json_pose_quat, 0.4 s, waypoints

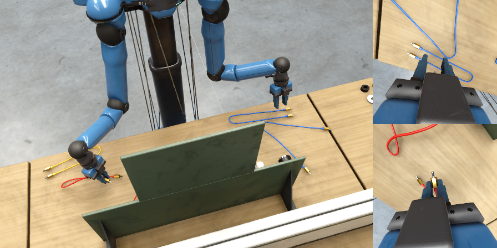R 457 -405 120, 16 21 -97, 79 -61 0, 15. L 297 491 133, 26 4 -96, 18 -98 0, 37. Base. Camera 1206 -141 1473, -56 10 -82, 24 97 -6
{"right": {"position": [0.457, -0.405, 0.120], "rotation": [0.057, -0.890, -0.437, -0.118], "gripper": 0.015}, "left": {"position": [0.297, 0.491, 0.133], "rotation": [0.011, -0.987, -0.088, -0.132], "gripper": 0.037}, "base": [0.000, 0.000, 0.000]}

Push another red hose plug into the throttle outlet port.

{"right": {"position": [0.487, -0.376, 0.131], "rotation": [0.012, -0.978, -0.144, -0.151], "gripper": 0.000}, "left": {"rotation": [0.010, -0.987, -0.086, -0.135]}, "base": [0.001, 0.000, 0.000]}
